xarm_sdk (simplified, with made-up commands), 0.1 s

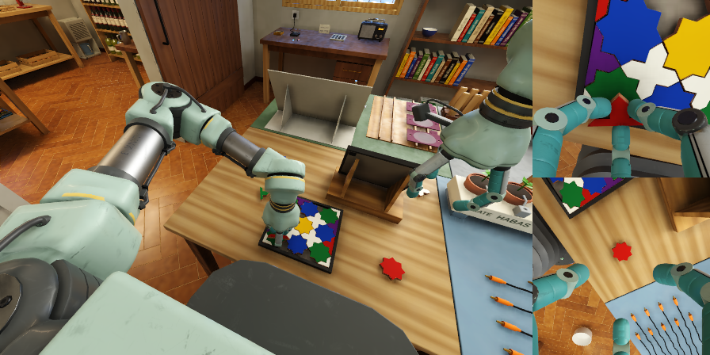R 444 -161 306, 0 0 -100, 52 -86 0, 67, tips 0 -42 147, 36 21 147, -36 21 147. L 376 107 54, 0 0 -100, 70 -71 0, 18, tips 0 15 147, 16 -10 146, -14 -9 146. Base. Head 23 47. Camera 100 31 601, 62 26 -74, 39 -92 0
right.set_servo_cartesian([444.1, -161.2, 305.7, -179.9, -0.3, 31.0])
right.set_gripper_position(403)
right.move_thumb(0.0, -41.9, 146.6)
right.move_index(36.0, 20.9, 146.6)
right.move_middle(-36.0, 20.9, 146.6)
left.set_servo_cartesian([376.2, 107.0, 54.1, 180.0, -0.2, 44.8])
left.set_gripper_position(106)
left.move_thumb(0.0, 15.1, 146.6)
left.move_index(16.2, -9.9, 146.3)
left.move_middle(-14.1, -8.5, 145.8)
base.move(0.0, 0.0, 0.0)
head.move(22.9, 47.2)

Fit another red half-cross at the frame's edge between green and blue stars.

right.set_servo_cartesian([444.0, -161.3, 305.7, -179.9, -0.4, 31.0])
right.move_thumb(0.0, -42.0, 146.5)
right.move_index(36.1, 20.9, 146.5)
right.move_middle(-36.1, 21.2, 146.4)
left.set_servo_cartesian([362.1, 86.1, 47.0, 180.0, -0.2, 30.8])
left.set_gripper_position(19)
left.move_thumb(0.0, 7.1, 143.3)
left.move_index(6.2, -1.9, 141.3)
left.move_middle(-6.1, -4.5, 141.8)
